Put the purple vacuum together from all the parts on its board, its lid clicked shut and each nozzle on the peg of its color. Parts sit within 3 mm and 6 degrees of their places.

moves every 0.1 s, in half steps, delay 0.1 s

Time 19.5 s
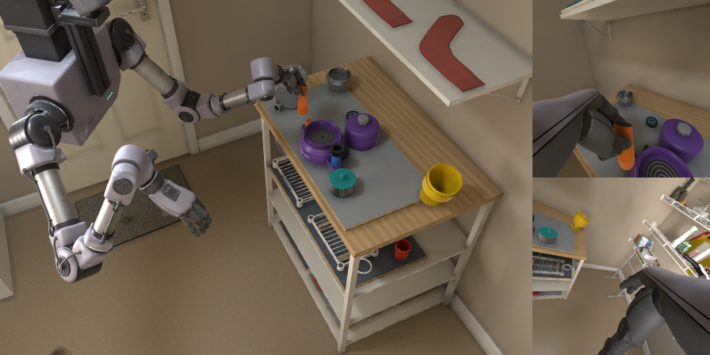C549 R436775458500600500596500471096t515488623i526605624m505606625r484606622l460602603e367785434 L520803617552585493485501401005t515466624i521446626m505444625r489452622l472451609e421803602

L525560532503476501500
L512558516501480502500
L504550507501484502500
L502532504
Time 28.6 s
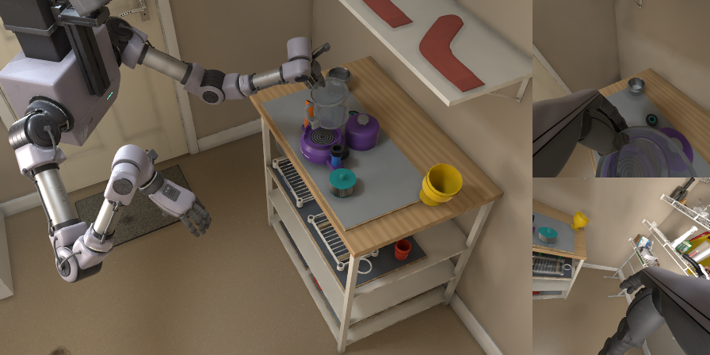C549 R436775458500600500596500471096t515488623i526605624m505606625r484606622l460602603e367785434 L535796615548587486521473406000t514459624i521447624m505446625r489451621l471449610e444779597

L484540495500504500500
L495518498t506473487i499513494m500512494
L498504501
hold
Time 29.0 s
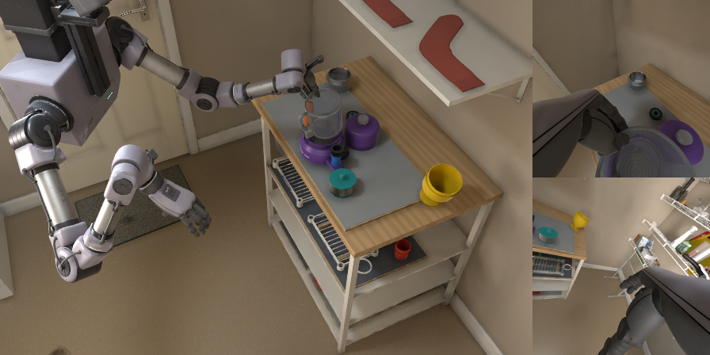C549 R435775458500600500596500471096t515488623i526605624m505606625r484606622l460602603e367785434 L532804614548587485519473405000t515459624i521447624m505446625r489451621l471449610e438787597

hold
hold
hold
L503498501
hold
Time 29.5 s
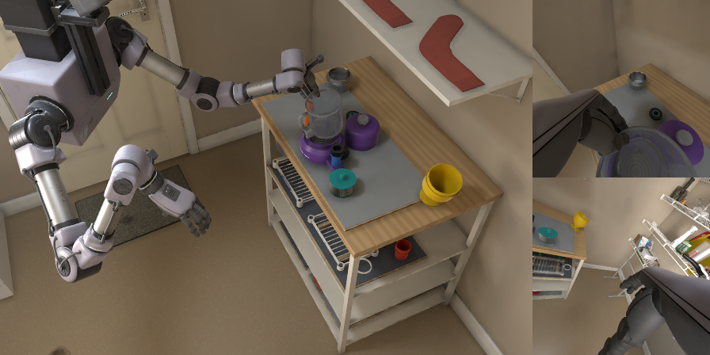C549 R436775458500600500596500471096t515488623i526605624m505606625r484606622l460602603e367785434 L532804614548587485519473405000t515459624i521447624m505446625r489451621l471449610e438787597

hold
hold
L502500499495500504500
L502502499493500508500
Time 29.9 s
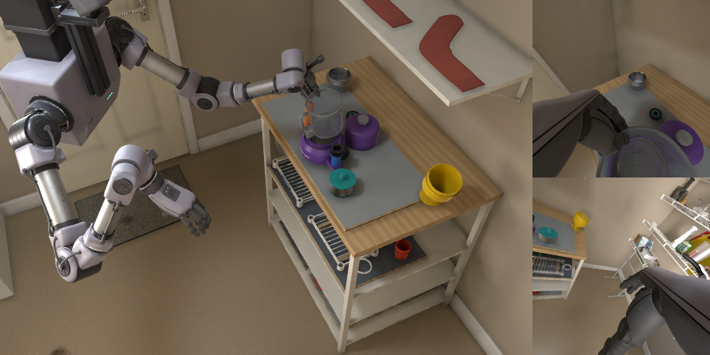C549 R435775458500600500596500471096t515488623i526605624m505606625r484606622l460602603e367785434 L532804614547587485519473406000t515459624i521447624m505446625r489451621l471449610e439787597

L503502501490500512500
L503506501487500515500
L503510501491500513500
L501514502493500508500
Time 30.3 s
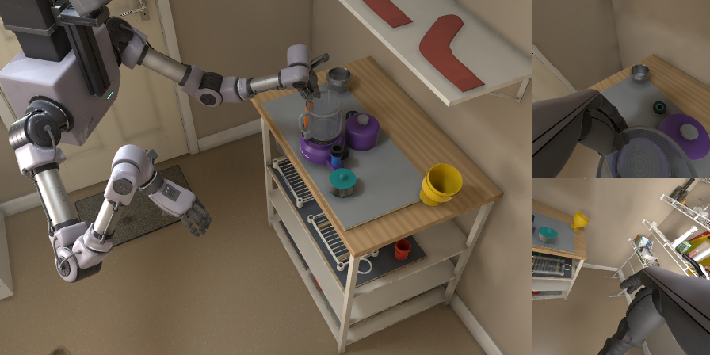C549 R436775458500600500596500471096t515488623i526605624m505606625r484606622l460602603e367785434 L532805614540589479521469407000t515459624i521447624m505446625r489451621l471449610e442783598

L500518500
L500520500498500501500
L499522498
L499522498
